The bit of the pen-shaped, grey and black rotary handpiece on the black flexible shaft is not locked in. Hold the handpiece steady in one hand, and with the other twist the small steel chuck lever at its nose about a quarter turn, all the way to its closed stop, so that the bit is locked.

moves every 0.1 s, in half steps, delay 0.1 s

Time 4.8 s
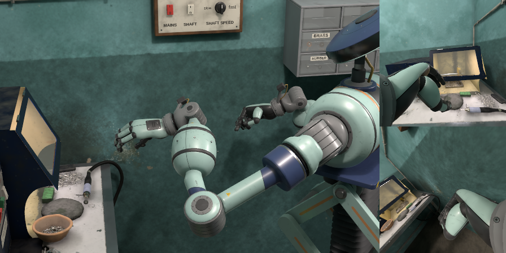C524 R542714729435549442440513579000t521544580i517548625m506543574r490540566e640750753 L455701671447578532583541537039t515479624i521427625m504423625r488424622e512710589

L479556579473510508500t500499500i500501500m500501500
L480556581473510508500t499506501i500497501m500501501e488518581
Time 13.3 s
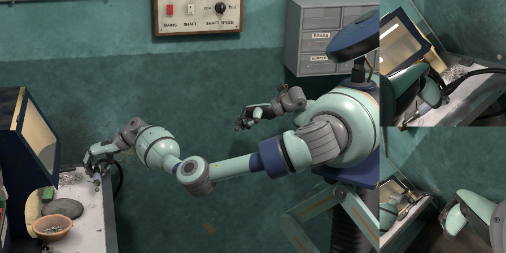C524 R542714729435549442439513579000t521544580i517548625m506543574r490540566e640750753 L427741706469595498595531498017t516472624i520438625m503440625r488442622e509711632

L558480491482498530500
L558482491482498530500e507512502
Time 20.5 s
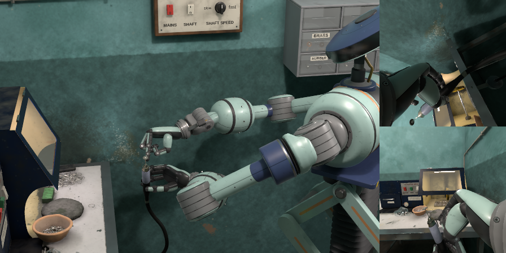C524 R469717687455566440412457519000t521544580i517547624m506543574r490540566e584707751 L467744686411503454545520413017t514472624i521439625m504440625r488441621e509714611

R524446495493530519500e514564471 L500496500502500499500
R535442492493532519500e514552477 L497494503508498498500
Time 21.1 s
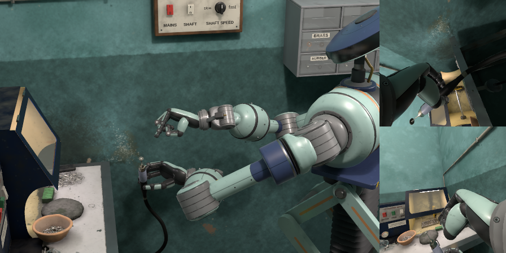C524 R480698687426546451433445550000t521544580i517547624m506543574r490540566e591722748 L464743688413515452550530419017t514472624i521439625m504440625r488441621e509714613

R577460513471502521500 L478488519532490488500
R577462513471500521500 L478486519532490488500
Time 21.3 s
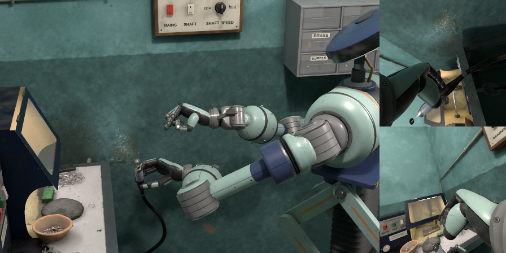C524 R488693689422534448438447557000t521544580i517547624m506543574r490540566e596728748 L461742690416525451555538425017t514472624i521439625m504440625r488441621e509715615

R576460511469500524500 L478486517533492490500t500476492m500508497r500503499e501500531
R576462511469500524500 L477486515533492490500
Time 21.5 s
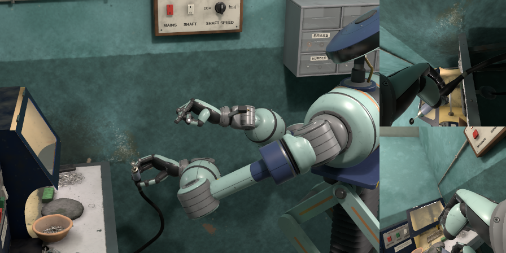C524 R496688691420522445442449564000t521544580i517547624m506543574r490540566e602735747 L458742692419534452559544432017t514472624i521439625m504440625r487441621e509715617

R565466510475500520500 L475484516532492488500
R550474506481500514500 L477486515532490488500
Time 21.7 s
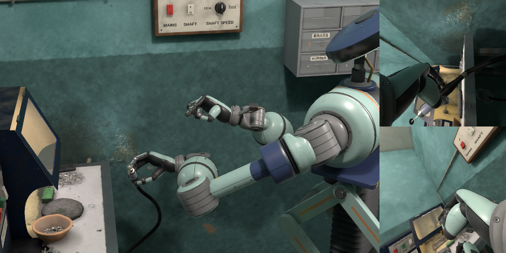C524 R504684692418510443446451569000t521544580i517547624m506543574r490540566e607741744 L456741694423544454563550441017t514472624i521439625m504440626r487441621e509715619

R536482502486498510500e521518494 L477488515532490488500
R527486500490498509500e516512497 L475488516532492488500
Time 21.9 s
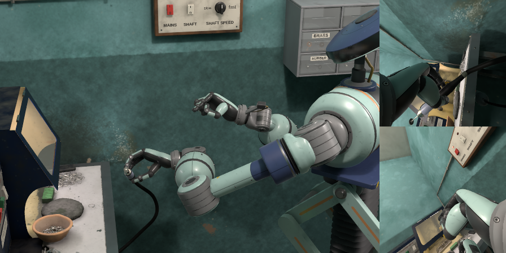C524 R507682693418504442448453571000t521544580i517547624m506543574r490540566e610743742 L453740696427553457568554450017t514472624i521439625m504440626r487441621e510715621

R520490503493500506500e512510497 L475486516535492490500
R516492499495500504500e507508496 L477486515535490490500
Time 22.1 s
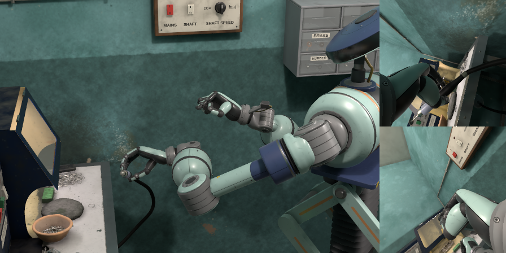C524 R509681694418500442449454573000t521544580i517547624m506543574r490540566e611745741 L450739698430561462572557459017t514472624i521439625m504440626r487441621e510715623

R510494497497500503500e504502499 L479488513532490488500
L477486515532492488500
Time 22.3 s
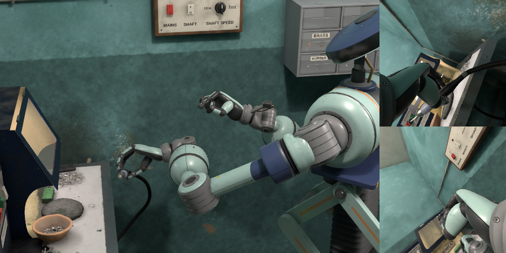C524 R510680694418498442449455573000t521544580i517547624m506543574r490540566e612745741 L447739700435568467576558470017t514472624i521439625m504440626r487441621e510716625

L475486514533492490500
L477488513532490488500
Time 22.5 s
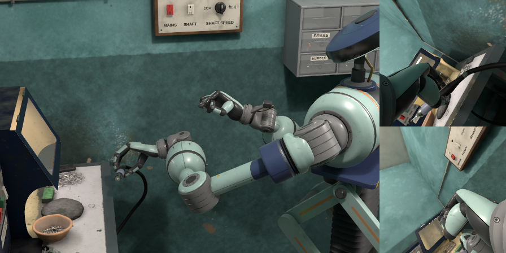C524 R510680694418498442449455573000t521544580i517547624m506543574r490540566e612745741 L444738702439575474579558479017t514472624i521439625m504440626r487441621e510716626

L470492513531492485500
L464498511527496479500t501476491m501508496r501502499
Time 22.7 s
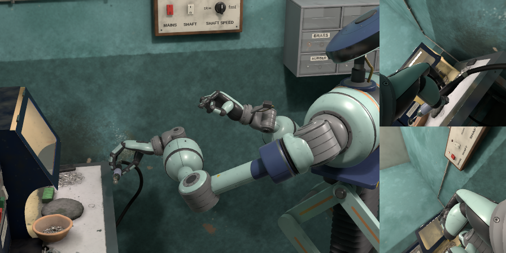C524 R510680694418498442449455573000t521544580i517547624m506543574r490540566e612745741 L441737704444581481583555489017t514472624i521439625m504440626r487441621e510715628

L454504507522498475500e496480530
L447508505519500472500
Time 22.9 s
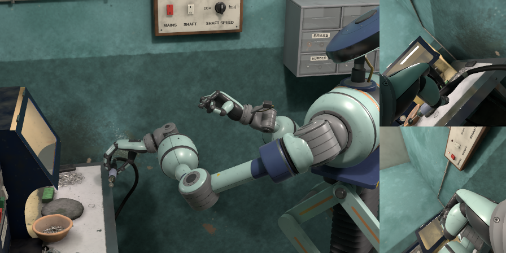C524 R510680693418498442449455573000t521544580i517547624m506543574r490540566e612745741 L436739705452587488588547494017t514472624i521439625m504440625r488441620e510714630

L445510504518502470500
L447512503516502468500
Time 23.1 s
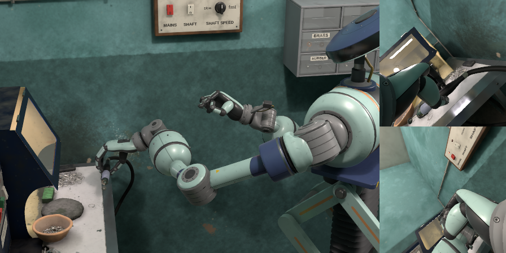C524 R510680693418498442449455573000t521544580i517547624m506543574r490540566e612745741 L430741706463593494593537497017t514472624i521439625m504440625r488441620e509711632

L451512502514502471500
R504498499 L458512500513502473500
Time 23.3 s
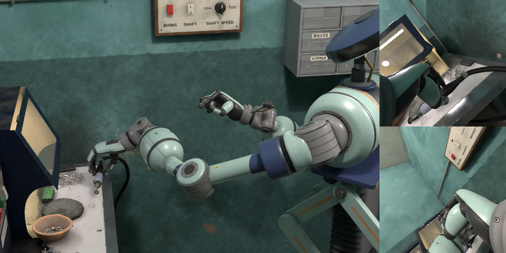C524 R510680693418498442449455573000t521544580i517547624m506543574r490540566e612745741 L424743707474597500597526499017t514472624i521439625m504440625r488441620e509708636

L468516499510502478500t502476492r500501500
L477522499508502483500
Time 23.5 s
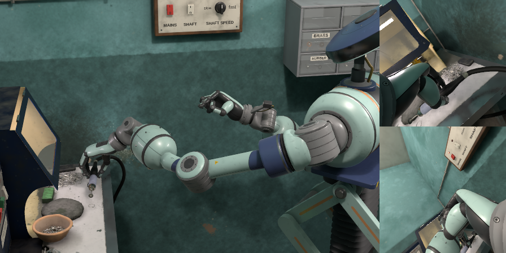C524 R510680694418498442449455573000t521544580i517547624m506543574r490540566e612745741 L420745707483598504599517499017t514472624i521439625m504440625r488441621e508705640

L486524496505502488500
L496522495503500491500
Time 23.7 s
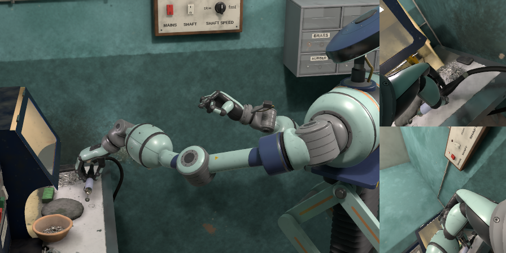C524 R510680694418498442449455573000t521544580i517547624m506543574r490540566e612745741 L418748708488599506599512499017t514472624i521439625m504440625r488441621e509703644

L502518493502500493500
L506510492
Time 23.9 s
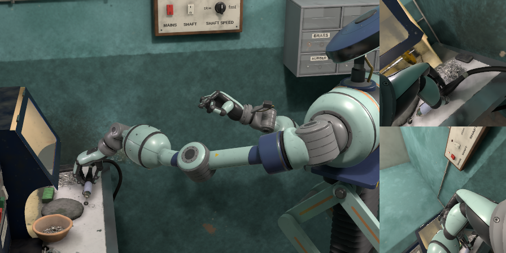C524 R510680694418498442449455573000t521544580i517547624m506543574r490540566e612745741 L417751708491599507600509499017t514472624i521439625m504440625r488441621e509702647

L508504491499500498500
hold
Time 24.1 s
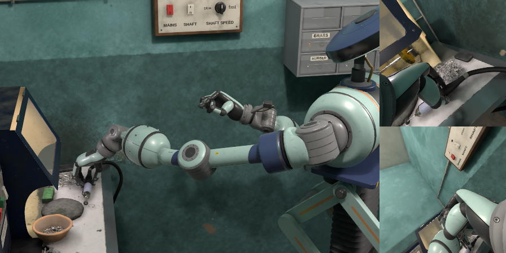C524 R510680694418498442449455573000t521544580i517547624m506543574r490540566e612745741 L416752707492599507600508499017t514472624i521439625m504440625r488440621e510701648

hold
L514494492
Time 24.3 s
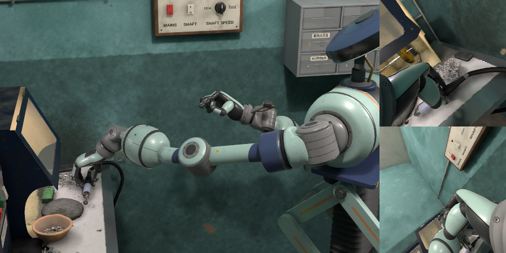C524 R510680694418498442449455573000t521544580i517547624m506543574r490540566e612745741 L416752707492600506600508499017t514472624i521439625m504440625r488440621e510700649

hold
hold
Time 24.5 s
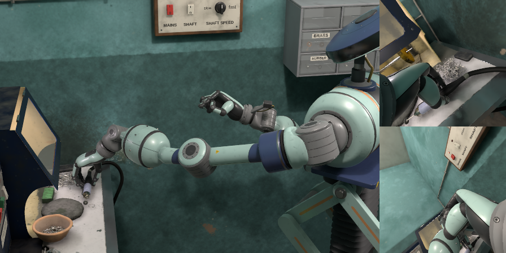C524 R510680694418498442449455573000t521544580i517547624m506543574r490540566e612745741 L416752707492599506600508499017t514472624i521439625m504440625r488440621e510701649

L512496492t502479494i500512496m500506498
L512498492t501491498i500505498m500503499r500501500
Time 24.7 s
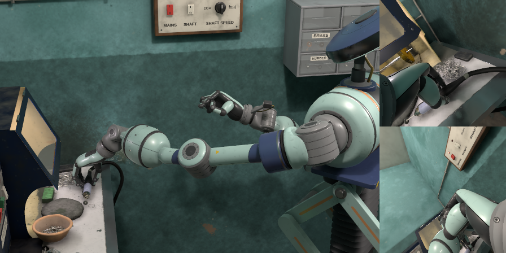C524 R510680694418498442449455573000t521544580i517547624m506543574r490540566e612745741 L416752707492599506600508499017t514472624i521439625m504440625r488440621e510701648

Lt500501500i499500500m500499500r500499500
L512494492i499499500
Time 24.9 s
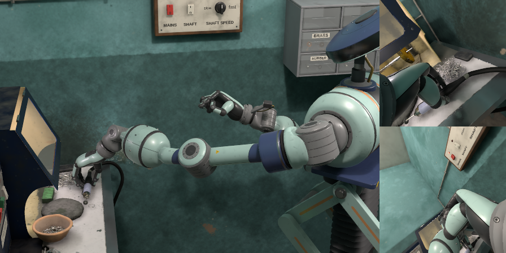C524 R511680694418498442449455573000t521544580i517547624m506543574r490540566e612745741 L416752707492599506600508499019t514473624i521438625m504439625r488440621e510701649

L512492492r500499500
L512486492t500501500i500499500m500499500r500499500
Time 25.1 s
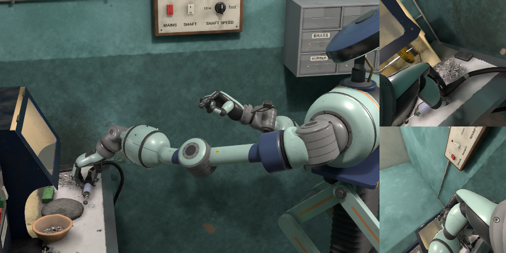C524 R510680694418498442449455573000t521544580i517547624m506543574r490540566e612745741 L416752707492600506600508499021t514474624i521437626m504439625r488439621e510701648

L510470493t500502500i500498500m500498500r500497500
L510454493501500502500t500505500i500493500m500492500r500492500
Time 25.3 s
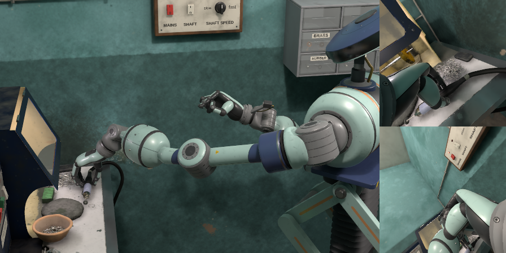C524 R510680694418498442449455573000t521544580i517547624m506543574r490540566e612745741 L416750707492599506600508499023t514475624i521436626m504438625r488438621e509700648

L519452494500500508500t500507500i500490500m500489500r500490500
L527460492501500512500t501509500i500489500m500488500r500489500
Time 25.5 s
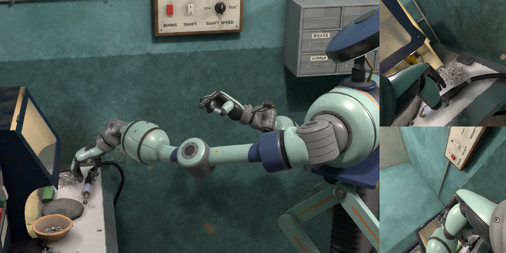C524 R511680694418498442449455573000t521544580i517547624m506543574r490540566e612745741 L417744707489599506599511499033t514479624i521430626m504431625r488431621e508701644

L529462492500500513500t501510500i500490500m500489500r500488500
L531464493499500517500t501510500i500490500m500489500r500488500e497508482
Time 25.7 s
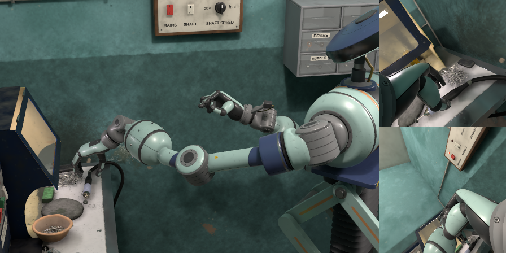C524 R510680693418498442449455573000t521544580i517547624m506543574r490540566e612745741 L420740707484599506599516499046t515485624i521423626m504423625r488424621e508704639

L544466493499500523500t500510500i500490500m500489500r500488500
L555466490498500528500t500511500i500489500m500489500r500489500
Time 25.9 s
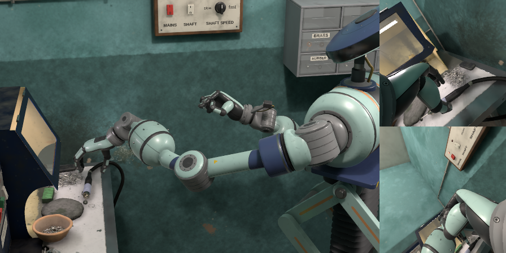C524 R510680694418498442449455573000t521544580i517547624m506543574r490540566e612745741 L424737706475597506597525499059t515491624i521417626m504416625r488416621e507706633

L559468489496500530500t500511500i500489500m500490500r500489500
L560470491496500530500t500511500i500489500m500490500r500489500
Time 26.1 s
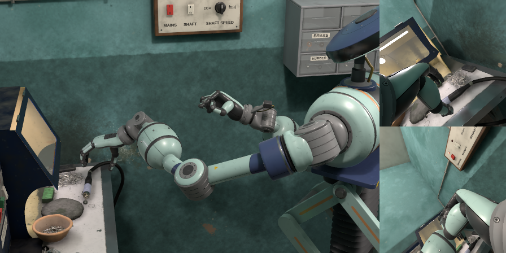C524 R510680693418498442449455573000t521544580i517547624m506543574r490540566e612745741 L430733705464593504593536498074t515498624i521409626m504409626r488409621e508710627

L552472493498500528500t500511500i500490500m500490500r500491500
L542478494498500521500t500510498i500491499m500489499r500492500
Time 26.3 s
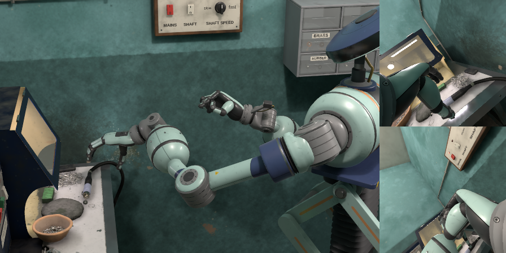C524 R511680694418498442449455573000t521544580i517547624m506543574r490540566e612745741 L435730705454589504589546498089t515506624i521401626m504403626r488402621e508712624

L529484493498498515500i500493498m500491499r500494500
L522490496499498511500m500494500r500494500
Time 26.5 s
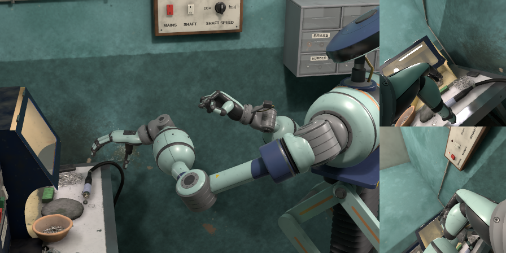C524 R510680694418498442449455573000t521544580i517547624m506543574r490540566e612745741 L438728704449586503586551498096t515511623i521397625m504396625r488397622e509713622

L512494499499500504500r500496500
Lt500501500
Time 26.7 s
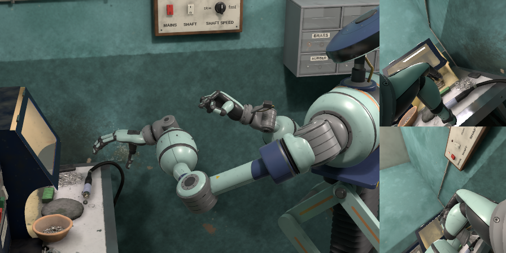C524 R510680694418498442449455573000t521544580i517547624m506543574r490540566e612745741 L439728704447585503585553498096t515512623i521398625m504393625r487394621e509714622

Lr500499500
hold
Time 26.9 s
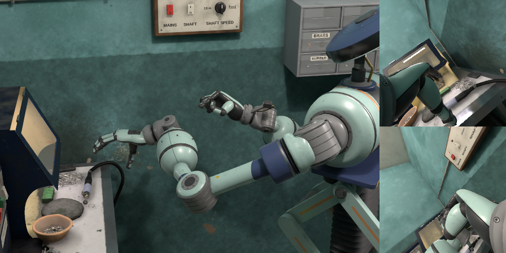C524 R510680694418498442449455573000t521544580i517547624m506543574r490540566e612745741 L439728704447585503585553498096t515513623i521398625m504393625r487393621e509713622

hold
hold
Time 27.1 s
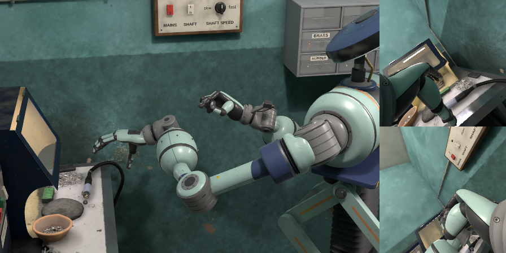C524 R510680694418498442449455573000t521544580i517547624m506543574r490540566e612745741 L439728704447585503585553498096t515513623i521398625m504393625r487393621e509713622

hold
L501498498
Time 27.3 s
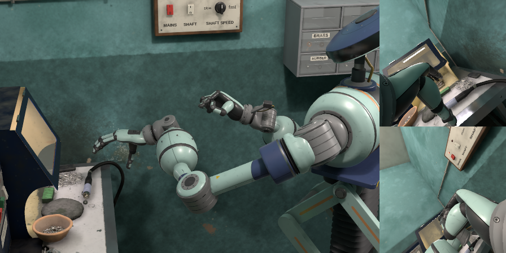C524 R510680694418498442449455573000t521544580i517547624m506543574r490540566e612745741 L439728704447585503585553498096t515513623i521398625m504393625r487393621e509713622

hold
hold
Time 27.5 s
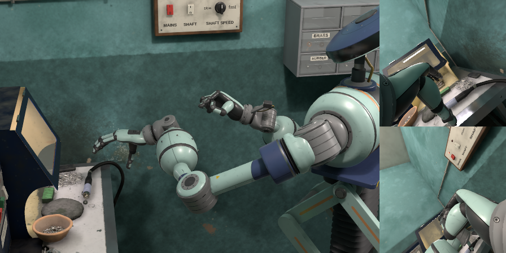C524 R510680694418498442449455573000t521544580i517547624m506543574r490540566e612745741 L439728704447585503585553498096t515513623i521398625m504393625r487393621e509713622

done
